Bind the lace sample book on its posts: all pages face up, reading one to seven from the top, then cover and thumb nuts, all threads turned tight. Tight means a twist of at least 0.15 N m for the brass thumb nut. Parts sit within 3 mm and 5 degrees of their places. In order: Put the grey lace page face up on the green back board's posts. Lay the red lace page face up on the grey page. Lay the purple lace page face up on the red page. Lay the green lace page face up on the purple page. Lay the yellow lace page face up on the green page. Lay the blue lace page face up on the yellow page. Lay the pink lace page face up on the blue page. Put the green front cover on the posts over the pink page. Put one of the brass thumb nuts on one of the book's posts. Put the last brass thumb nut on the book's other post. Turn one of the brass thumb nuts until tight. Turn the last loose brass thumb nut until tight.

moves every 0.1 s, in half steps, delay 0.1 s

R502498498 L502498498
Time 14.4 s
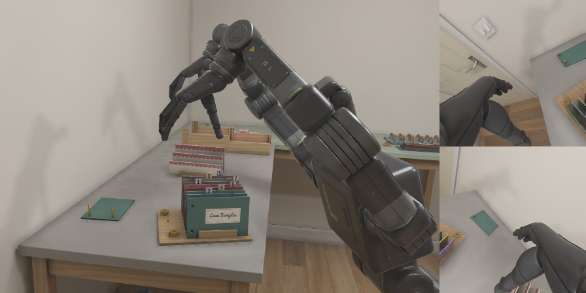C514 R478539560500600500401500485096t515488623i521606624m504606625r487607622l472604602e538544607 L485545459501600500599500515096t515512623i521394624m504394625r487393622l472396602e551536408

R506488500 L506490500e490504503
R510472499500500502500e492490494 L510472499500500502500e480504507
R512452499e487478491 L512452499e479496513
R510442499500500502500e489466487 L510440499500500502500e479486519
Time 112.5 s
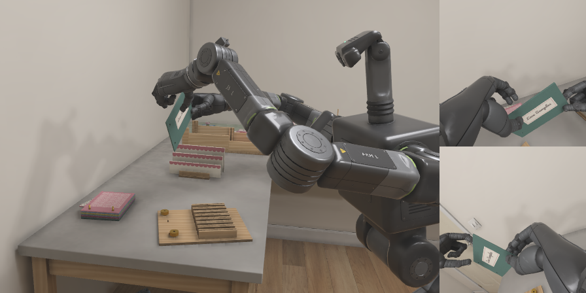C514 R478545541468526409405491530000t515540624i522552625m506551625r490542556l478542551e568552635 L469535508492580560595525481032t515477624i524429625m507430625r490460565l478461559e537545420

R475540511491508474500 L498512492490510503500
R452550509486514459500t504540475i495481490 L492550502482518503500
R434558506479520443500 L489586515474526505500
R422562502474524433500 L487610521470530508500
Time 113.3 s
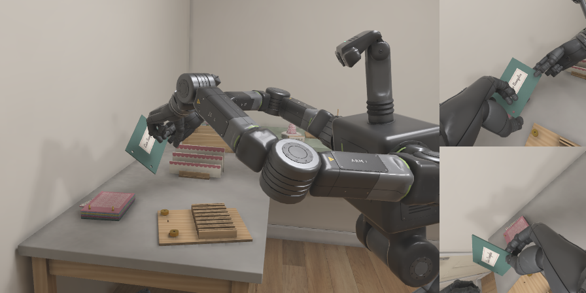C514 R453568544465526410437564543000t515540624i524552625m506551625r490543556l478542551e547543622 L465567511501595531580518443032t515477624i524429625m507430625r490460566l479461559e533556429

R416562501472524427500 L491624525464536508500e487536559
R422562500474524433500 L491618523468532508500e491534557
R434562502479520443500 L493608516474526507500
R454560501484516459500 L497586510482518505500
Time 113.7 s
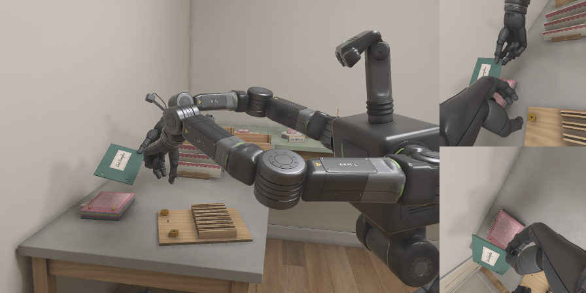C514 R435583545464528411485592535000t515540624i524552625m506551625r490543556l478542551e530546604 L463594516502600508563505423032t515477624i524429625m507430625r490460566l479461559e531563440

R474558501491510476500 L502568506488510503500e501516520
R488544501495506490500 L502546502e500506508
R498530500 L504526500e500506504
R502518500 L504514498e500508504
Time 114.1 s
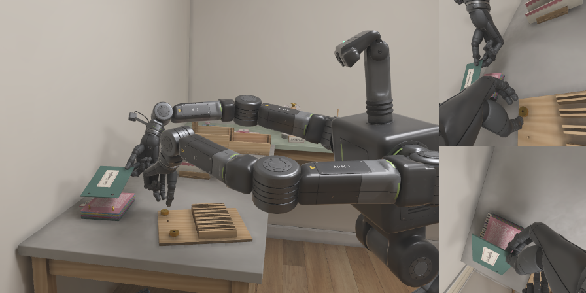C514 R430594545463528411502596529000t515540624i524552625m506551625r490543556l478542551e525552598 L462607517500600500558500418032t515477624i524429625m507430625r490460566l479461559e531566442

R502506500500500500500 L502504498
hold
hold
hold
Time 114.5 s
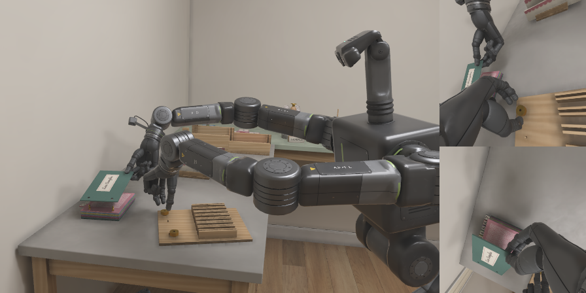C514 R430596545463528411502596529000t515540624i524552625m506551625r490543556l478542551e525552598 L462609517500600500558500418032t515477624i524429625m507430625r490460566l479461559e531567442

R502504500500498502500 L504502500
R502512502500498504500 L506510502
R502520502498496504500 L504518502
R500522502498496506500 L504520500
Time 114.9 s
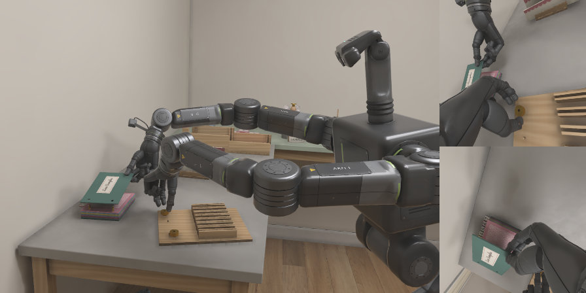C514 R430599545464527411500596529000t515540624i524552625m506551625r490543556l478542551e525554598 L462611517500600500558500418032t515477624i524429625m507430625r490460566l479461559e531568442

R502520500 L504516498
R502512498 L504512498
R504506496504500500500
R504504496506500500500
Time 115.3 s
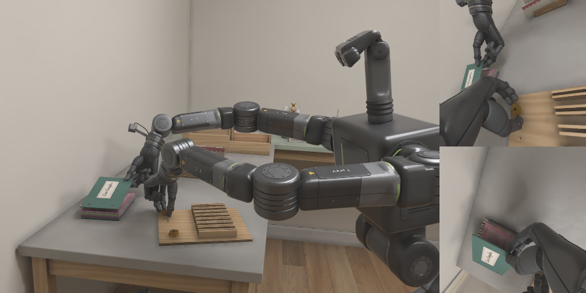C514 R429602546464527410498596529000t515540624i524552625m506551625r490543556l478542551e525556598 L462614517500600500558500418032t515477624i524429625m507430625r490460566l479461559e531570442

hold
hold
hold
R502496498502500500500t500522490i498490496m499489494 Lt500495500i500505500m499505500
R502496498506500498500t501500500i500499500m500499500 Lt500490500i500510500
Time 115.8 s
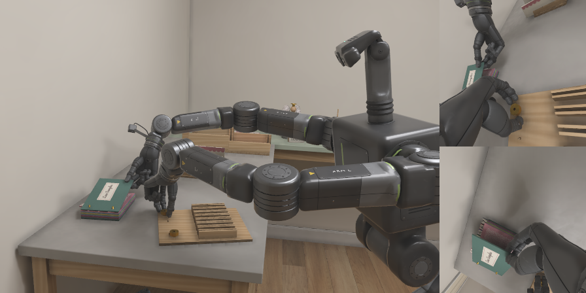C514 R429603545465529411498595531000t515540624i524552625m506552625r490543556l478542551e524556598 L462614517500600500558500418031t515476624i524430625m507431625r490460566l479461559e531570442

R502496496510500495500t500499500i500501500m500501500 Lt500496500i500504500m500505500
R502496496514500495500t500499500i499502500m500502500 Lt500496500i500505500m500505500
R502494494520500493500t500499499i500502499m500502499 Lt500501500i499500500m500501500
R502494492524500491500t500498500i500503500m500502500 Lt501484495i498509498m500508497r500500499l500500499
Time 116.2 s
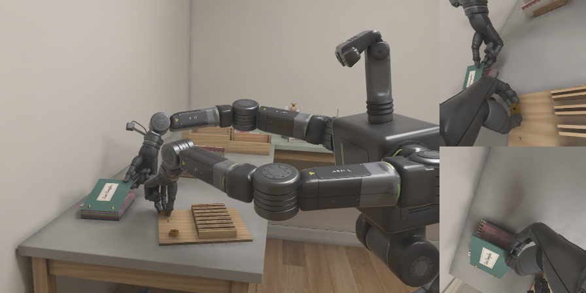C514 R429603545466538414502592540002t515538624i524555625m506554625r490543556l478542551e523553594 L462614517500600500558500418019t515471624i524437625m506436626r490460566l479461559e531570442

R502494496526500491500t500491500i500509500m500510500r500498503l500499503 Lt503467486i497516494m499515492r500500497l500500497
R504496502526500491500t500488500i500513500m500513500r501497504 L502496498t505457477i497522491m499521489
R509494514520500493500t500491500r500498506l501498506 Lt505461479r500500497
R513492523512500495500m500506500l501499503 L504490500m499521489r500500497l501500498
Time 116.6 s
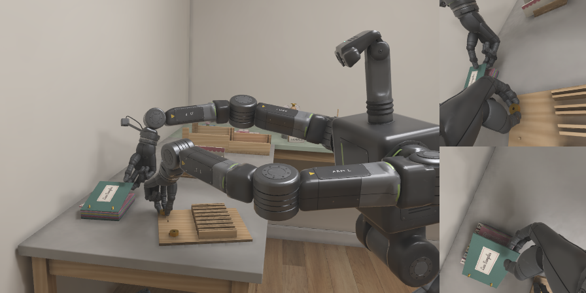C514 R429603546469554422507583555024t515527624i524566625m506566625r490540560l478540554e520549588 L462614517500600500558500418013t515467623i525440624m508437625r490460563l479461557e531570442

R516482531506500498500l500500503 L504474500t505464482i496518493m497520490l501499498
R516462529i500500501r500500502l500500502 L502456496t505469486i496514494m496517492r500500497l501499498
R515438515500500500500r500500502e508468506 L497442486500496500500t505475490i497509496m496514494r500500497l500500498
R514418497498502500500 L492436470498488500500t504484494i498506498m501510496l500500498
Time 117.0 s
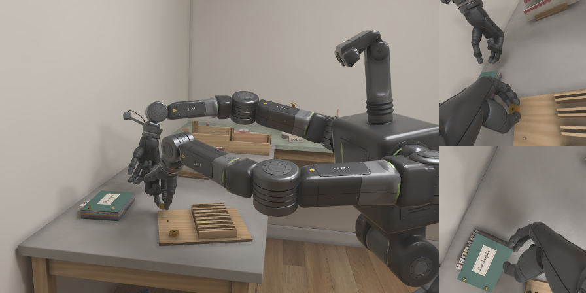C514 R432597552470556423508582557027t515526624i524568626m506568625r490540563l478540558e523545591 L462607516500600500559500419009t517464623i523445623m505436625r490460560l479460554e531566442

R514410467496502500500r500500502l501500501 L483442443498478498500t499490497i499499501m501509497r500499497l500500498
R517414439494502500500r500500502 L473460417498468496500t498493498i500498501m501509497l500499498
R521424413492504500500 L466476398498460496500t497494498e506476456
R524430396490506501500l500499501 L464486386496454498500m500509496r499499499l500499499e507478450
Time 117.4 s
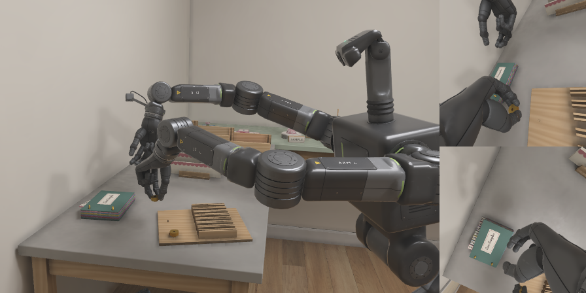C514 R435579541468553422509584553027t515526624i524568626m506568625r490540566l479540559e524536589 L457598501502600499574497433011t517465623i523443624m506434626r490459557l479459552e532560434

R526432386488506501500 L465490378496450498500m500512495e511484447
R526434386486506501500 L469492378498450498500t499489497i499501500m499514494r499498499l500499499e511490451
R526434386486506501500 L473492375498450500500t500484494i499503499m499515493e515490449
R526436386488504501500 L477496373498450502500t500482493m499515493e519492447
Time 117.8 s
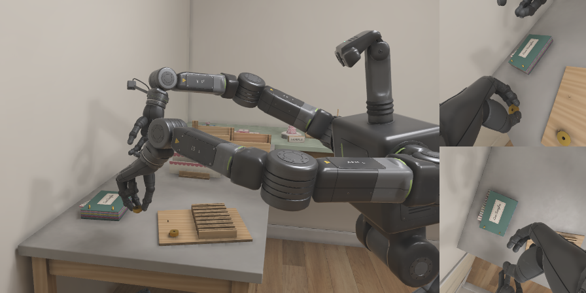C514 R440566517464546419512588545027t515526624i524568626m506568625r490540566l478539559e524530581 L450597475504600498593495464011t516466623i523444624m505436626r490458556l478458551e535557423

R526434386488504501500 L483496375500452504500t500482493i499504499m500516493e517494449
R526434386488506501500 L487496375500452504500t499483494e521496451
R528434386488506501500 L491498382500454504500e520498457
R528438388488506501500 L494498398500460504500t498484495i500503499m500513495
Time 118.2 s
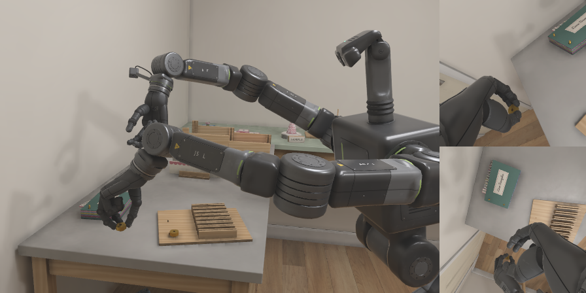C514 R445552493461539417513592537027t515526624i524568626m506568625r490540566l478539559e524523568 L446596450502600499600498498010t517465623i523444624m506436625r490457556l478458551e539555411

R524448396488504501500 L498500426500470504500t498486495i500501499m500512495
R521464407488504501500 L499498454498480504500t498488496i501500500m500511496
R516494429490504501500 L501498478498490502500t498491497i500498501m500510496
R511520453 Lt497492498
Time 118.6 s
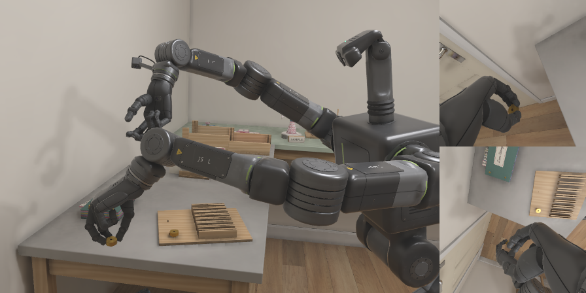C514 R449545474458533416514594530027t515526624i524568626m506568625r490540566l478539559e524521556 L446597438500600500599500514011t516465623i524444624m506435626r490457556l478458551e542556407

R507534480 Lt497493498
R506536494498500500500 Lt497496499i500498501m501508497
R504522504 Lt498498499i500497501m501506498l500500501
Lt499498499r500500502l501501502
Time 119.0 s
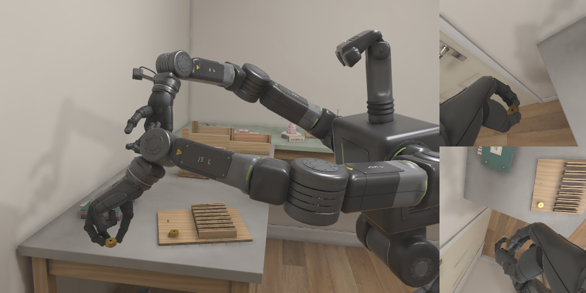C514 R450552470457532415514595528027t515526624i524568626m506568625r490540566l478539559e523524557 L446597438500600499599500514015t514468624i523441625m507436626r490457556l478458551e542556407

Lt500498499i500500499m500505498r500501503
R502496502 Lm499505498l501501502
Lr500501502l500501502
Lt500493499i500502500m499506498
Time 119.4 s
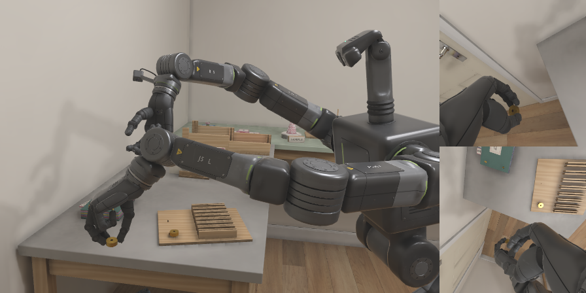C514 R450552471457532415514595528027t515526624i524568626m506568625r490540566l478539559e523524557 L446597438500600499599500514016t514470624i523441624m506437625r490458559l478459553e542556407

Lt500489497i499503499m500508497r500500499l500500499
R502498504 L502498504t501488497i499504499r500499498
R502498506 Lt500489497l501499498
Lr500499498l500499498
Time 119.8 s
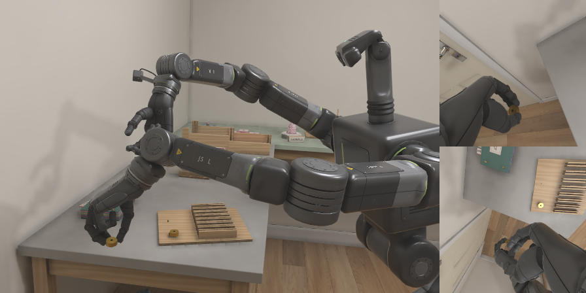C514 R449552471457532415514595528027t515526624i524568626m506568625r490540566l478539559e523524557 L446597438500600499599500514013t515468624i523443624m506437625r490458558l478459553e542556407

Lt500489497m499509497r500499498
Lt500488496m499509496
Lt500489497
Lt500491498i500501500m500508497 B502498496
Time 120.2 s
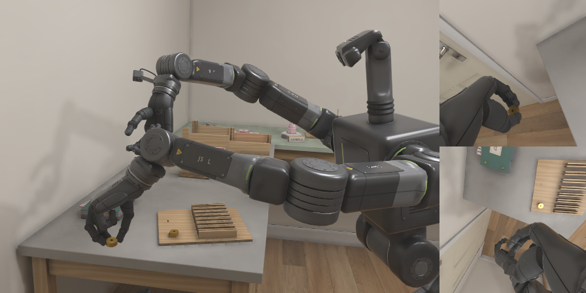C514 R449552471457532415514595528027t515526624i524568626m506568625r490540566l478539559e523524557 L446597438500600499599500514013t515468624i523443624m506437625r490457556l478458551e542556407

B508494483
B517487465
Lt499493498m500506498 B524480450
Lt499495498i500499500 B529475440
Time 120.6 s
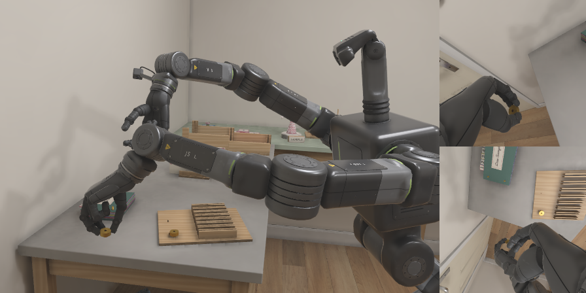C514 R441552490450532420517595527027t515526624i524568626m506568625r490540566l478539559e521524570 L434597458500600500600500505013t515468624i523443625m506437626r490457556l478458551e526556420

Lt499496499m500505498r500501501l501500501 B531474436
Lt499497499i500498500r500501503l501501502 B530476438
Lt499496499i500499500l501501503 B526479445
B519484458
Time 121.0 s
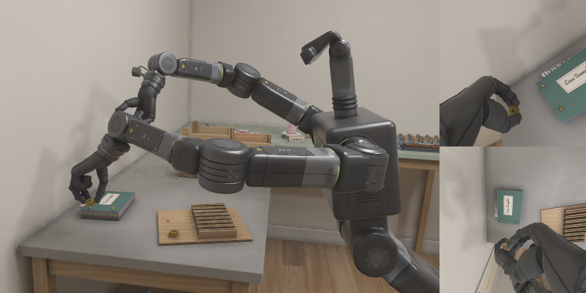C514 R426552533436532430522595523027t515526624i524568626m506568625r490540566l478539559e521523596 L414597502500600499599500487015t515469624i523441625m506437626r490458558l478459553e498556446

Lt499494499i500501500m500506498 B511491476
Lt499493498i500502500l500500499
Lr500500499
Li500501500
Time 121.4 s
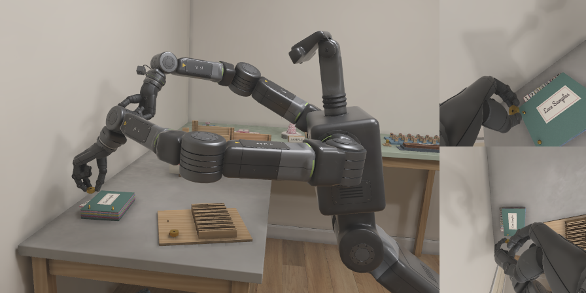C514 R425552542433532432522595522027t515526624i524568626m506568625r490540566l478539559e522523602 L412596512499600499599500483014t515469624i523442625m506437626r490458559l478459553e493556453

Lt499495499
Li500499500m500505498
Lr500500501l501500501
Lt500496499
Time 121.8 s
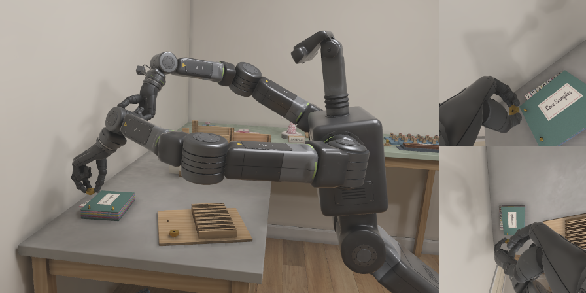C514 R425552542433532433523595522027t515526624i524568626m506568625r490540566l478539559e522524601 L411597512500600499599500483015t515469625i523442625m506437626r490458558l478459553e493556453

hold
Lr500500501l500500501
hold
Rt500501500i500496499m500498500
R502508508t500504500i500494499m500496500
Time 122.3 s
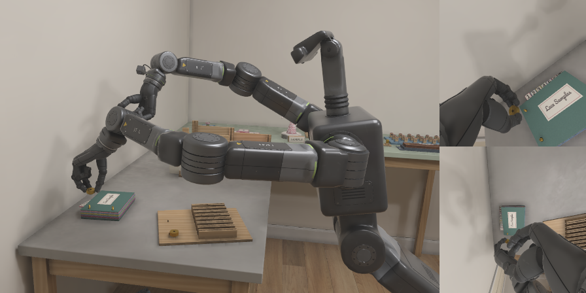C514 R425552542433532433522595523027t515526624i524568626m506568625r490540566l478539559e522524601 L411597512500600499599500483015t515469625i523442625m506437626r490458560l478460554e493556453

R505518518i500494500
R503538526m500496500
R500556530t500503500m500496500
R493580522 L500500502498496500500
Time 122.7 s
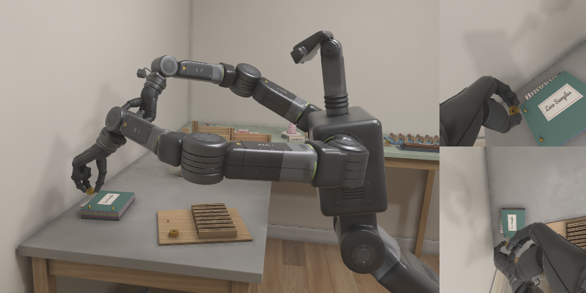C514 R425558546433532433522595522018t516530624i524562626m506563625r490540566l478539559e522527606 L411597512500600499599500483015t515469625i523442625m506437626r490458560l478460554e493556453

R487592513i500498500m500499500 L498504504494490500500
R484602499t501513496i499492497m500494497r500500498l501501499 L496512508490482499500
R482604493500500502500t499500500i500499500m500499500r501500500l501500500 L495520510486476499500
R485598489t500509497i499496498m500495498r500500499l500500499 L495524510486474501500
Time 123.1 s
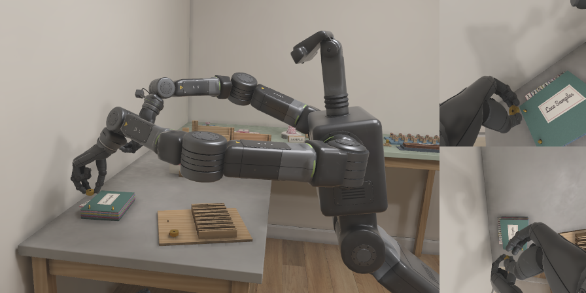C514 R422578548433532433522595522006t516537623i523557624m506558624r490540565l479539559e518537608 L410599513501600495600499492015t515470625i523442625m506437626r490458560l478460554e492556460

R487588491t499494502i500505501m500503502r500500501l500500501 L494524508488476501500
R494570494t500496502 L496518506492484500500
R498552498e489530491 L500512502
R500532500t500498501e494518492 L502504500498498500500
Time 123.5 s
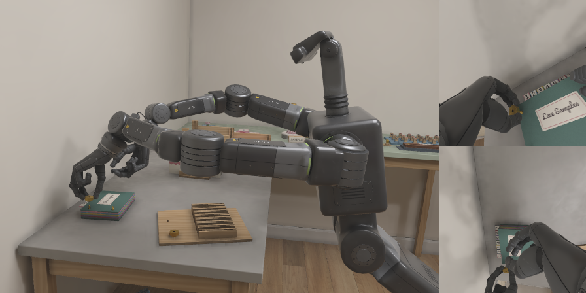C514 R419595546433531433522595522012t515534624i523560625m506560625r490540566l479539560e515545606 L409604514502599487600499506015t515470625i523442625m506437626r490458560l478460554e491557467

R502520498e496514494
R502510500498500500500e496510496
Re498506496
hold
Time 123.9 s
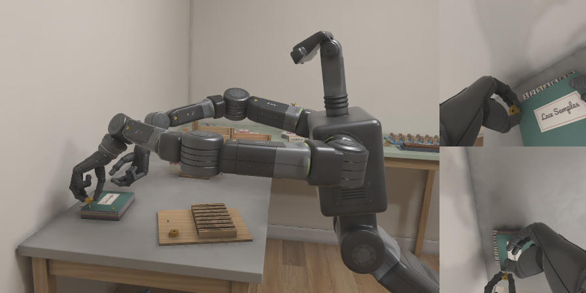C514 R419600546433531432522595522013t515533624i523561625m506561625r490540566l479539560e515546606 L409605514502599487600499507015t515470625i523442625m506437626r490458560l478460554e491557468

hold
hold
hold
hold
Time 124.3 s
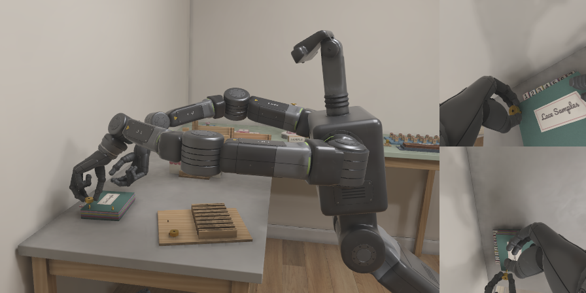C514 R419599546433531432522595522013t515533624i523561625m506561625r490540566l479539560e515546606 L409605514502599487600499507015t515470625i523442625m506437626r490458560l478460554e491557468

L504498498
L504502498
L504506498
L502506500
R504498500 L502506500
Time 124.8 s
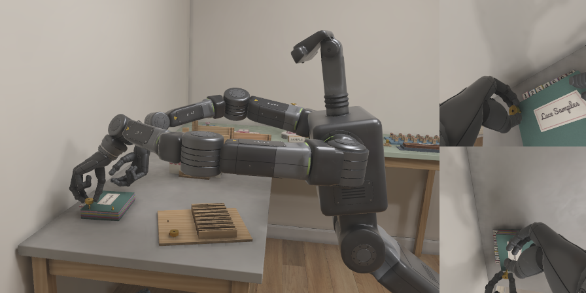C514 R419599546433531432522595522013t515533624i523561625m506561625r490540566l479539560e515546606 L409606514502599487600499507015t515470625i523442625m506437626r490458560l478460554e491558467

L502508500
L504508500t500494499m500504499
L504504500500502500500
L504500500500516500500
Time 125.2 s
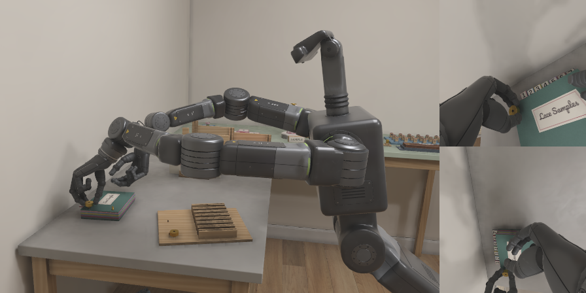C514 R419599546433531432522595522013t515533624i523561625m506561625r490540566l479539560e515546606 L409608514502599487600499507015t515469625i523442625m506437626r490458560l478460554e491559467

L504498500500530500500
L506498498500538500500
L506498500502540500500
L506498500502542500500
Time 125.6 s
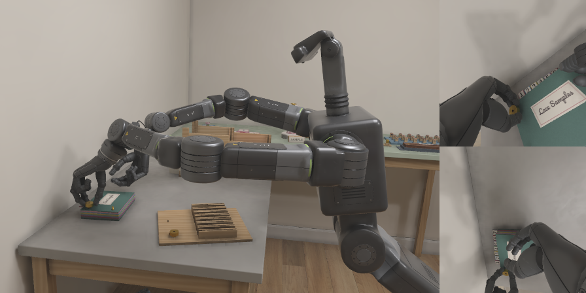C514 R419599546433531432522595522013t515533624i523561625m506561625r490540566l479539560e515546606 L410608514500599487599498485014t516468625i523441625m506437626r490458560l478460554e492560461

L506498500500542502500t498497499m500503499e503504474
L506498500500542502500t498498499r500501501l501500501
L506498500500540500500i500499500r500501502l501501502
L506498498500540500500
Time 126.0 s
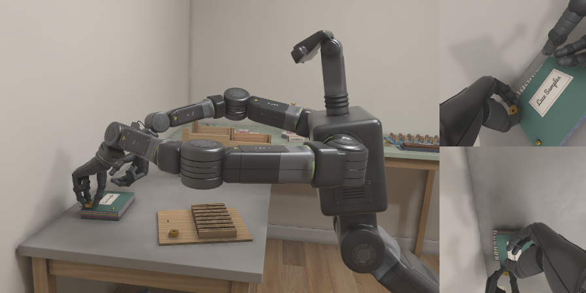C514 R419599546433531432522595522013t515533624i523561625m506561625r490540566l479539560e515546606 L410608514495599488590499457015t516469625i523441625m506436626r490459560l479460555e492561455

L504498498500542500500t499496499i500501500m500504498
L504498498500542500500t499495499i500501500
L504498498500540500500t499494499m500505498r500500499l500499499
L504498500500526500500i500501500r500499498l500499498
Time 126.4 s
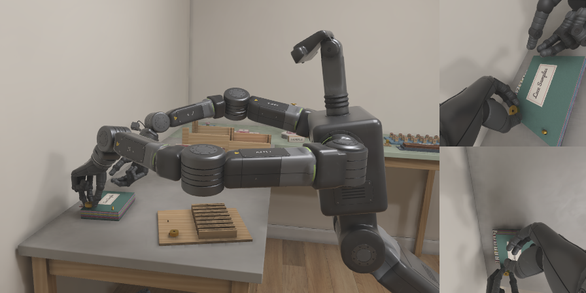C514 R419599546433531432522595522013t515533624i523561625m506561625r490540566l479539560e515546606 L410608514492599489574499432015t516469624i523441625m506437626r490459562l479461556e493564454

hold
L504498500500502500500t498496499m500504499
Lm500503499
L502498500
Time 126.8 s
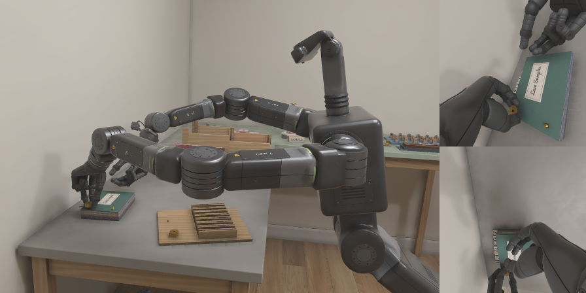C514 R419599546433531432522595522013t515533624i523561625m506561625r490540566l479539560e515546606 L411608514492599490568499427014t516469625i523442625m506437626r490458560l479460554e493564453

hold
Lt498497499i500499500l500500501
Lt499498499m500502499
L502498500500502500500t500499500i500501500m500501500l501500500
L504492500t500501500i500499500m500499500l500500499
L506482500t500502500m500498500
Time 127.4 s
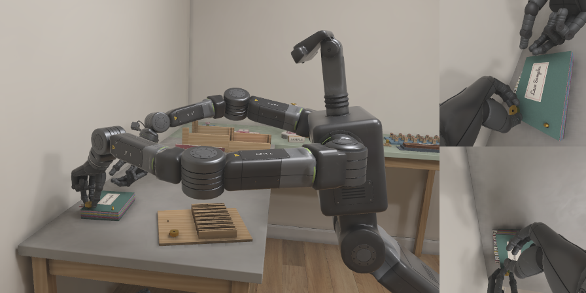C514 R419599546433531432522595522013t515533624i523561625m506561625r490540566l479539560e515546606 L411608514492599490567498426016t516470625i523441625m506436626r490458560l479460555e493564454

L516468495500502500500t500502500i500497500m500497500
L533460486500508500500t500503500i500497500m500497500
L559462473502518498500t499507500i500490500m500493500r500500502l500500502e514488437
L586474459504528496500t499506500m500496499l501502503e525496414
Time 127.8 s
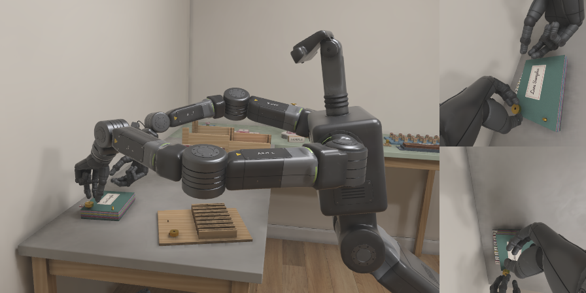C514 R419599546433530432522595522013t515533624i523561625m506561625r490540566l479539560e515546606 L417601511491599491563499422024t516473625i523437625m506432626r490458560l478460554e494561446

R502498500 L605486448504534494500r500500503e537508402
L617492443504538494500l501501503e545514401
L621500441502540492500r500500502e551516407
L621498441504542492500r500500502e555514415
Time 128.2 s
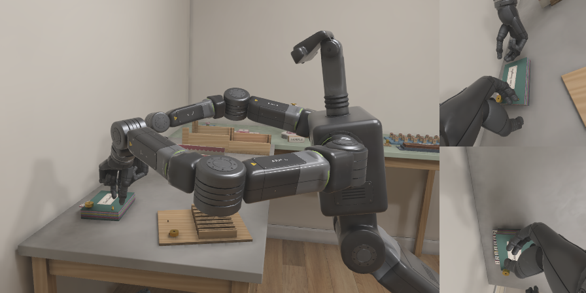C514 R419600546433531432522595522013t515533624i523561625m506561625r490540566l479539560e515546606 L439600500493600495541499409032t515477625i523430625m506429625r490458563l479461558e504563425

L623498443503542490500l500500501e560512421
L621500443504540492500r500501501l500500501e560510431
L609504450502536492500t500499500
L592512459502530494500r500501501
